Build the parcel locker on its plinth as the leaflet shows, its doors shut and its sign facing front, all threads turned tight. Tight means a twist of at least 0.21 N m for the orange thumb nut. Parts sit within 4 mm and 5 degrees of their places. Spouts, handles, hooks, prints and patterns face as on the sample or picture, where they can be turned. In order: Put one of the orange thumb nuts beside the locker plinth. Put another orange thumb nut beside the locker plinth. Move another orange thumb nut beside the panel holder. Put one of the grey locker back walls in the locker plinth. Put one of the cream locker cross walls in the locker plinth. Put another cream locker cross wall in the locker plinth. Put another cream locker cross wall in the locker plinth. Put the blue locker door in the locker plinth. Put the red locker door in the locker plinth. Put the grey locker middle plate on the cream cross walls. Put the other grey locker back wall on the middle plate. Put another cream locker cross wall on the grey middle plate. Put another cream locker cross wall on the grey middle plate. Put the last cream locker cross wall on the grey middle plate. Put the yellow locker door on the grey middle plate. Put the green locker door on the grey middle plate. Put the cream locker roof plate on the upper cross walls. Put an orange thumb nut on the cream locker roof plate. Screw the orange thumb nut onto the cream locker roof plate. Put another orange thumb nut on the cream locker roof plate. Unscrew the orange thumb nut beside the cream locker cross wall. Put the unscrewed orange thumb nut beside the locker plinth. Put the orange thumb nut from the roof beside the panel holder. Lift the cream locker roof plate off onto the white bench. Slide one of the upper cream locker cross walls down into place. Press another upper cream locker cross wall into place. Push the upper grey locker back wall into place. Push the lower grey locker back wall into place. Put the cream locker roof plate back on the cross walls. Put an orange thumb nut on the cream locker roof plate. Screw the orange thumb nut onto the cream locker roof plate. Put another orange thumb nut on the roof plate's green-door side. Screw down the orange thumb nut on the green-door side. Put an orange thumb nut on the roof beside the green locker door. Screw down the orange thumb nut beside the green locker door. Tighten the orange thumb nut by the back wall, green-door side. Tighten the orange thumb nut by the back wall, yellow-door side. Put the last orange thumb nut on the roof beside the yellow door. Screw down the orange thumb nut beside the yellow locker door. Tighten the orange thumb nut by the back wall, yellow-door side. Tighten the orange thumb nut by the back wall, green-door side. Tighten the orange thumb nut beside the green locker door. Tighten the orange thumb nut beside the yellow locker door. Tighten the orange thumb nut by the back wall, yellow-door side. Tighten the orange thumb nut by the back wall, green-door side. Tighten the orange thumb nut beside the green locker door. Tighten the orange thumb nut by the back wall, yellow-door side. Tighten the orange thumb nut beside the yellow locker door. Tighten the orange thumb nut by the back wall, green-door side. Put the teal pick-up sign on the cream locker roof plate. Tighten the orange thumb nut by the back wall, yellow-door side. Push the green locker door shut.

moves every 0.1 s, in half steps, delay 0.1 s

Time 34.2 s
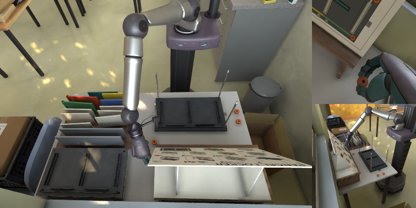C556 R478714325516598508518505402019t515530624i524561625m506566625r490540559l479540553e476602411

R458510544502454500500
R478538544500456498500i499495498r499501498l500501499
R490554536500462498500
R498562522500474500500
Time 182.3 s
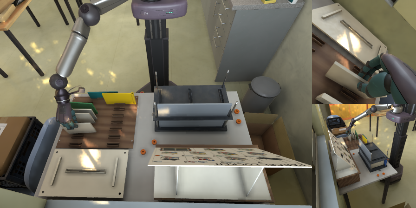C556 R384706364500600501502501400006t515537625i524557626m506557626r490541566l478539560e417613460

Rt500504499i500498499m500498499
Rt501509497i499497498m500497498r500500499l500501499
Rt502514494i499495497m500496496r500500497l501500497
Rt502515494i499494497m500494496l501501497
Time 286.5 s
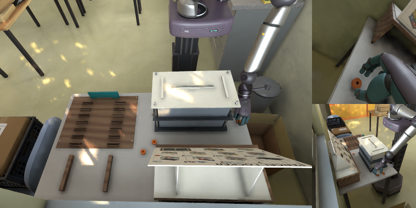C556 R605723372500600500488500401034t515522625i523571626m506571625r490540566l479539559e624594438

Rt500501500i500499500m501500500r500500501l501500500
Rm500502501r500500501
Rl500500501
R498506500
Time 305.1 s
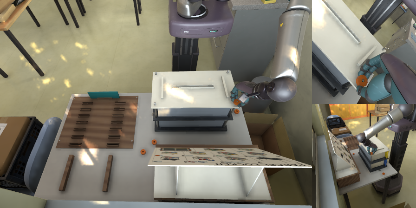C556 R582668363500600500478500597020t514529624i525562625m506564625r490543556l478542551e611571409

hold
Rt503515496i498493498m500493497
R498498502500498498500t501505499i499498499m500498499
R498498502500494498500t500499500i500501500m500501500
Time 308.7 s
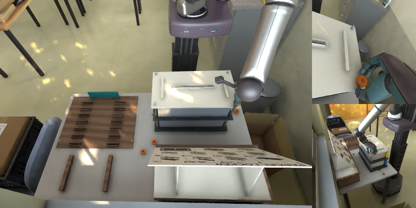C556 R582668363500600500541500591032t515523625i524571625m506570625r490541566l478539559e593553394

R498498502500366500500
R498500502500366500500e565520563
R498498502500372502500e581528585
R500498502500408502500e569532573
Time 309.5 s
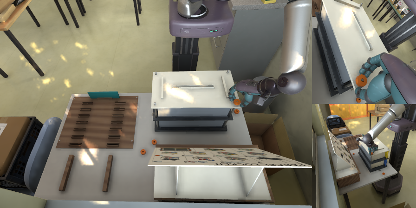C556 R582668363500600500438500578032t515523625i524571625m506570625r490541566l478539559e608559409

R498498504500500500500
hold
hold
R498500502500502500500t500506500i500495500m501495500
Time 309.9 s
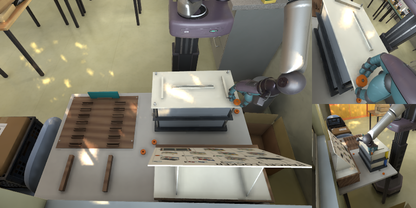C556 R582668363500600500438500578032t515523625i524571625m506570625r490541566l478539559e608559410

R498500502500504500500
R498500502500510500500t500506500i500495500m500495500
R498498502500520500500t500500499i500495500m500495500
R496498502498558500500i500495500m500495500
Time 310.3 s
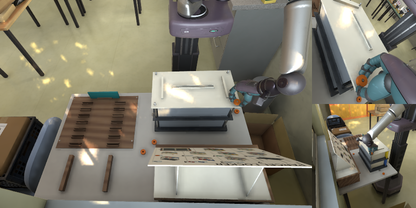C556 R582668363500600501442499581023t514527625i524565626m506565625r490541566l478539559e608559409

R498500502498598500500t501502500i500499500m500499500
R498500502500628500500t502511498i499498499m500498498r500500499
R498500502500638498500t503518496i499495498m499495497r500500497l501500497
R498498502500642498500t503521494i498492497m499491496
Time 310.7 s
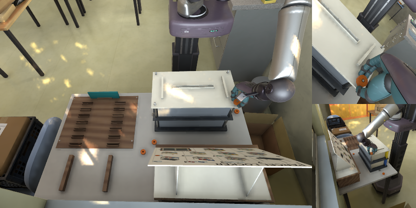C556 R581668363499600500501500600021t515528624i524564625m507565625r490541565l479539559e601559400

R498498504500644498500r500500497
R500496504500644498500m500490496r500500497l501500498
R500496502500644498500t502516495i499494498m500492497r500500497l500500498
R500496502500644498500t502518494i499493498m500491497r500500497l500500498
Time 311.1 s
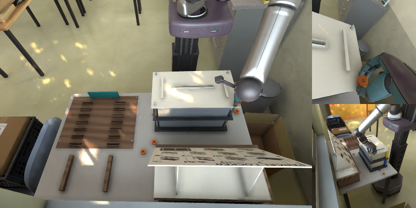C556 R581668363500600500575500567020t515529624i523563625m506564625r490540562l479539555e593553394

R500498502500644500500t502520494r500500497l500500498e480454512
R500498502500642500500t502518495m499492497l500501498
R500498502498642500500t502520494m499491496r500501497l500501498
R500496502498642500500l500501498e509456544
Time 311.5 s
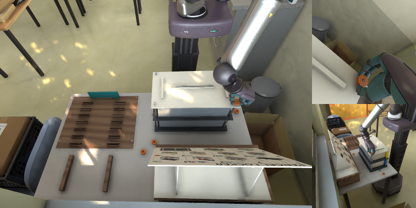C556 R582669363500600501599500489020t515528624i523563625m506564625r490541558l479540553e590545397

R498496500498642500500m500492497
R498498500498642500500r499501499l500501499e543470573
R498498500498642500500
R498498500498642502500e572490611
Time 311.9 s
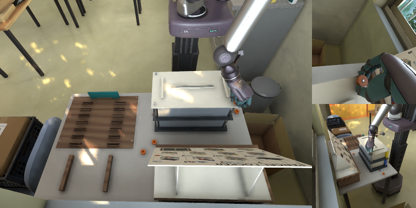C556 R582669363500600501567500426020t515528624i523563625m506564625r490542557l478541551e592540404

R496498500498644502500t501520494r500501499
R496498500498644502500
R496498502498644500500
R498498502500644500500e595586654
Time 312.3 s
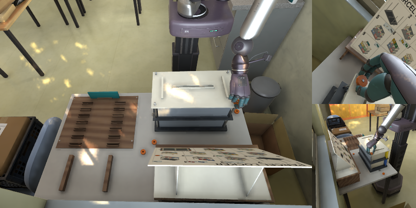C556 R581669363500600500480500402020t516528625i524563625m506563625r490542556l478541551e608542429

R500498502500642500500
R500498502500642500500
R500498502500642502500
R500498502500642502500
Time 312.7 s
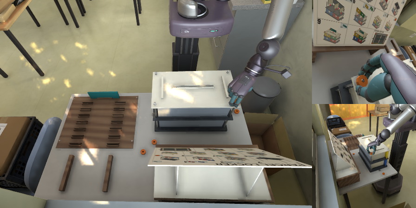C556 R581669363502600500414501449020t515528624i524563625m506563625r490542556l478541551e620559445

R500498502502642504500
R498498502502642502500
R498498502502642502500
R498498502502642500500
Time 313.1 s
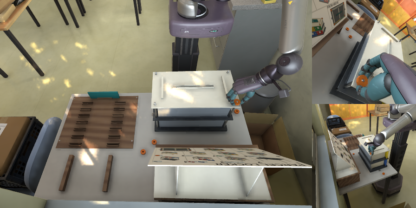C556 R582669363501600499404501529020t515529624i524563625m506564625r490542556l478541551e621570432

R498498502502642500500
R498498502502642500500
R498498502502636500500e454504403
R498498502502596500500
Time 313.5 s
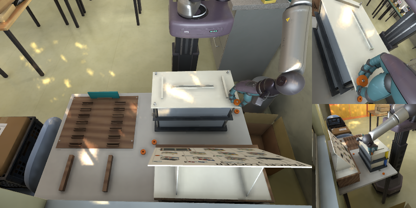C556 R581669363500600500457500590020t514529624i524563625m506564625r490542556l478541551e614571413

R498498504500552500500t501516495i499495499m500492497
R500498504t501513496i500496499m500493497
hold
R498498502500500498500t501516496i499495499m499492497
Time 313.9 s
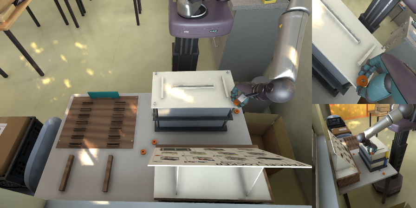C556 R581669363499600500479500598021t514528624i524563625m507564625r490542556l478541551e612571409

Rt501518495
Rt502520494i499493498m499491496
R500498502500498500500t501510498i500497499m500495498
Rt500499500i501500500m501500500
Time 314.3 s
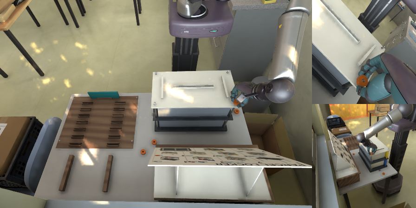C556 R581669363500600500479500598020t514529624i524563625m506564625r490542556l478541551e611571409

R500498504500494500500t500497500i500502500m501502500
R498498502500492500500t500496500i500504500m500504500
R498498502498468500500t500495500i499506500m500505500r500499502l500499501
R498498502498428500500r500497503l501497503
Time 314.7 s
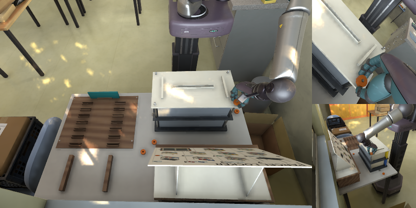C556 R582669363500600500473500596029t514524625i524567625m506568625r490542556l478541551e612571410

R498498502498392500500t501499500r500498506l501498505e541506577
R498498502500372500500r500499504l500499503
R498498502500366500500r500500503l500500502
R498498502500364502500r500500502l500501503
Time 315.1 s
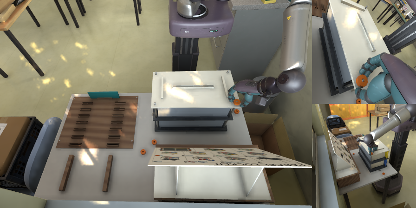C556 R582669363501600500419501559032t515523625i524570625m507570625r490540562l478539555e618571424

R498498502500364502500r500500502e528480618
R498498502500364502500r500500502
R498498502500364500500r500500502l500500502
R498498502498364500500r500500502
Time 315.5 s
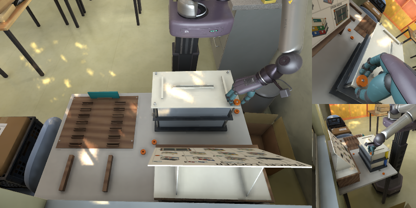C556 R582669363501600501401501485032t515523625i524570625m507570625r490540564l478540558e622566441

R496498502498364500500r500500502
R496500504498364500500l501499501
R496500502498364502500
R496498502498364500500
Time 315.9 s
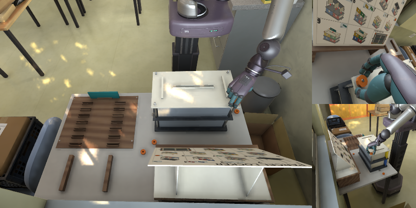C556 R581669363500600501441501419032t515523625i524570625m507570625r490540566l479539560e616551441

R500498502498364500500e406410358
R502498502498364498500e400436350
R504498504500362496500t499500500
R504498506500364496500e404482370
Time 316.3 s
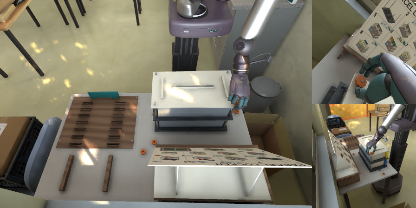C556 R581669363498600500516500401032t515523625i524570625m507570625r490540566l479539560e601538418

R500498506502364496500e414498387
R498498506502364496500
R496498504502364498500e441520421
R494500504502364498500
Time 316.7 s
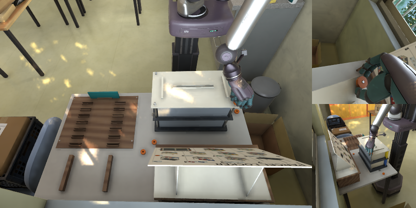C556 R582668363499600499581500442032t515523625i524570625m507570625r490540566l479539560e588538401

R494500504502364498500e481536452
R492500504502364500500
R492500502502364500500
R492500502502366500500
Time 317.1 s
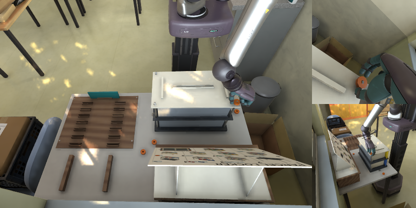C556 R582669363500600499599500517033t515523625i524570625m507570625r490540566l479539560e586545394

R492500502502366500500e526550488
R494498502500366500500
R496498500500366500500
R496500502500366502500
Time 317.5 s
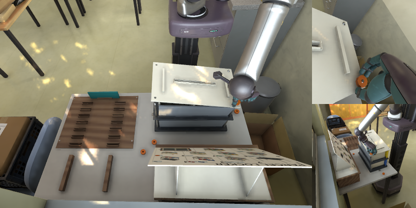C556 R582668364500600499558500582032t515524624i524570625m507570625r490540566l479539560e591552393

R498502500500366502500
R498500500500364502500
R498500502500364500500
R498500502500366500500e571524573
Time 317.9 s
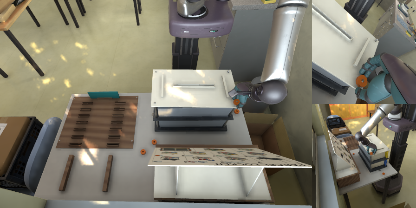C556 R582669364500600500482500598032t515523624i524570625m507570625r490540566l479539560e599556399

R498500502500390500500e573528581
R498500502500430502500
Ri500501500
hold
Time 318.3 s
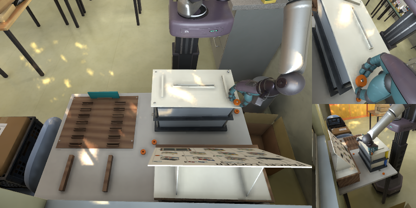C556 R582669364500600500437500578032t515523624i524570625m507570625r490540566l479539560e608559410

hold
hold
R498498502500504500500t500505500i500496500m500495500
R498498502500506500500
R498498502500510500500t500505500i500495500m500495500
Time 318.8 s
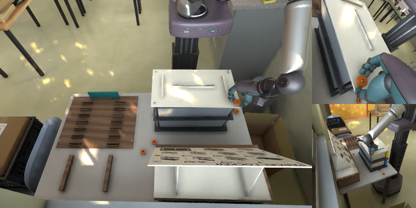C556 R582669363500600500437499578031t515524625i524570625m507569625r490540566l479539560e609560410

R498500502498520500500t500502500i500495500m500494500
R498500502498554498500t501500500i500495500
R498500502498592498500t501502500i500499500m500499500
R498500502500620498500t502510497i500498499m499497498r500500499l500500498
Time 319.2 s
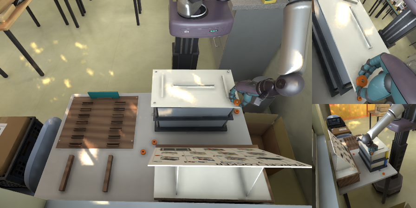C556 R582668364500600500453500588023t514526625i524564626m507563626r490540566l479539560e606560405

R498500500500632500500t503518495i499496498m499494497r500500497
R498500502502636500500t503521494i499493498m499491496l501500497
R498498504500638498500t503519494r500500497
R498498504500638498500i499492497m500491496r500500497l501501497
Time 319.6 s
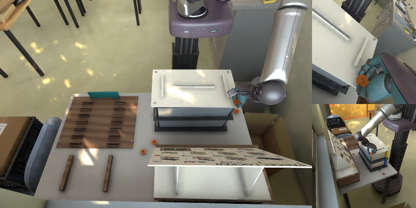C556 R582669363499600500526500597020t514529624i524564625m506564625r490540564l479539558e597557396

R498498504500636498500i498492498r500500497
R498498504500636498500r500500497l500500498e470460496
R500498504500636500500r500500497l500500498
R500498504500638500500
